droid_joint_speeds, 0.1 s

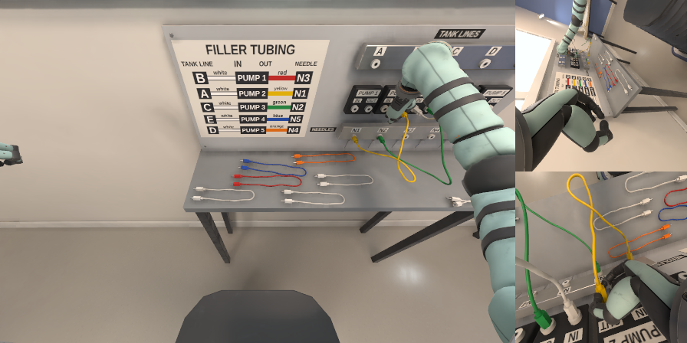R joints 71 54 -30 61 83 -116 -67, 641 -476 1075, 45 -76 -46, -5 50 -87, 2, tips 15 28 90, 15 49 92, 5 37 53. L joints 91 135 -79 116 164 -72 -69, 343 441 1157, 45 12 -88, -26 97 0, 0, tips 15 -30 90, 16 -48 92, 6 -37 62. Torso joints 256. Base. Head 0 43. Camera 133 0 1379, 65 0 -76, 0 -100 0

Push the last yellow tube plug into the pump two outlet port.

[0.00, 0.00, 0.00, -0.01, -0.01, 0.01, -0.01, 1.00, 0.003, 0.009, -0.005, 0.011, -0.018, -0.013, 0.000, 0.000, 0.000, 0.00, 0.00, 0.00, 0.00, 0.00, 0.00, 0.00, 1.00, 0.000, 0.000, 0.000, 0.000, 0.000, 0.000, 0.000, 0.000, 0.000, 0.000, 0.000, 0.000, 0.00, 0.00, 0.00]
